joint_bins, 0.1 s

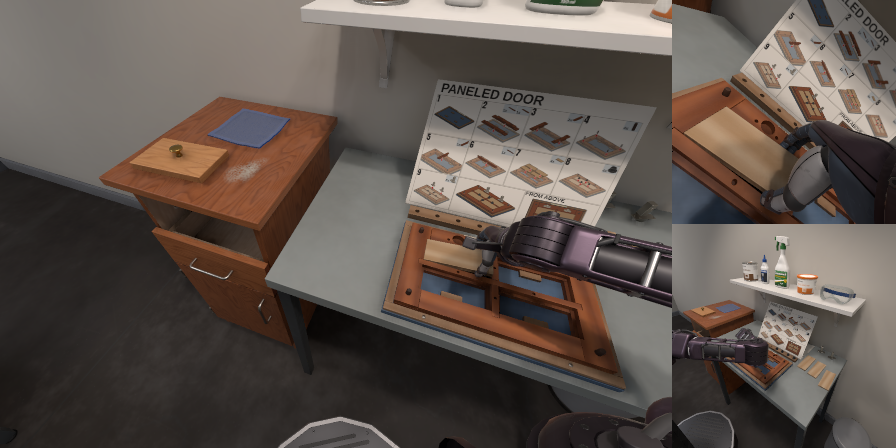R joints 44 90 -63 130 40 -67 86, 393 -363 45, 0 3 -100, 85 -52 -1, 54, tips 12 8 104, 20 75 105, 5 75 105, -8 36 47, -18 35 43. Torso joints 594. Base. Camera 128 -17 514, 66 -11 -74, -17 -98 0

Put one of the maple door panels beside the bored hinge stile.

128 128 128 128 128 128 128 125 128 123 129 129 129 128 129 130 128 128 128 128 128 128 128 128 128 128 128
